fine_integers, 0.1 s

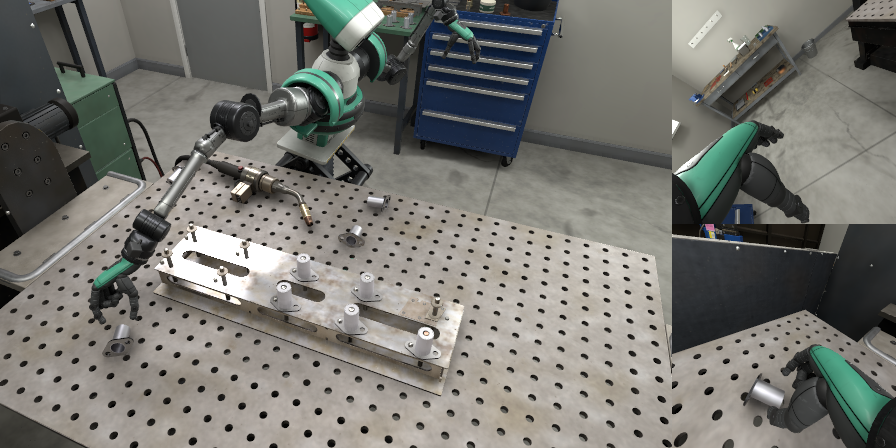R -77 -947 68, 26 -38 -89, -83 -56 0, 33, tips 15 14 124, 15 80 125, 6 44 75, -10 40 66, -22 39 60. L 368 468 230, 0 0 -100, -100 0 0, 96, tips 15 12 123, 21 -106 124, 4 -106 125, -13 -107 122, -28 -104 102. Base. Camera 644 -1380 916, -30 70 -64, 92 39 0
-7746,-94664,6834,25159,-13445,6152,3253,1486,1413,12433,1520,7953,12501,629,4378,7463,-987,3974,6613,-2163,3882,5981,36778,46817,22994,-22209,22219,-58,9600,1502,1201,12308,2111,-10568,12423,396,-10622,12529,-1255,-10690,12154,-2814,-10441,10220,0,0,0

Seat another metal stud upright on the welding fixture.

-7503,-95059,5098,25382,-13550,6389,3157,1482,1575,12432,1518,7855,12499,630,4380,7473,-991,3960,6618,-2146,3881,5984,36775,46804,22999,-22208,22218,-57,9600,1502,1201,12308,2111,-10568,12423,396,-10622,12529,-1255,-10690,12154,-2814,-10441,10220,1,0,0
